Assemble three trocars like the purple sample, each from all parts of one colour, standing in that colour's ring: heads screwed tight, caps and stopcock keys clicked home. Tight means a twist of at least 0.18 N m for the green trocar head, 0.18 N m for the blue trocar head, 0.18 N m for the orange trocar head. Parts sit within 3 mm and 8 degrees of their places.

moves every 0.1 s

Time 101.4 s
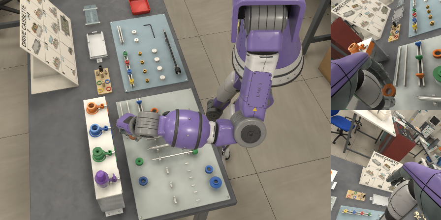C556 R486667487500600500401500511096t515488623i521606624m504606625r487607622e511629559 L473763408500600500573500431023t515474625i524436625m506437625r490460559e562720385

L481447529501491500500e478501505
L473452532500490500500e466501509
L463462531500490500500r500499499e455500516
L450474528500490500500e447498522
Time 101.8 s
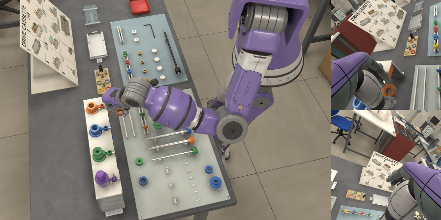C556 R486667487500600500401500511096t515488623i521606624m504606625r487607622e511630559 L460746420500600499581500442023t515474625i524436625m506437625r490458557e549721389

L444487521501492500500t500490498i500505499r500499499e447494525
L443497516501494500500t501489497r500499499
L455504511
L470509507500499501500
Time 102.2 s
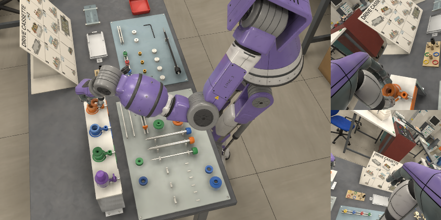C556 R486667487500600500401500511096t515488623i521606624m504606625r487607622e511629559 L439744426501600500585500448023t515474624i524436625m506437625r490457556e529717398

L485510503
hold
Lt501492499i499504499m500504499
Lr500500501
